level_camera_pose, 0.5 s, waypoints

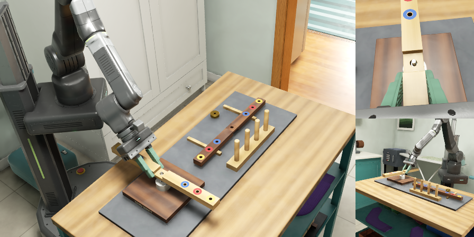R -138 919 900, 50 75 -42, -64 0 -77, 32. Camera 1013, -5 63 78, 100 8 0
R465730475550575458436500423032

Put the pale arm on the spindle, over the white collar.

R465733475550576458436500423000
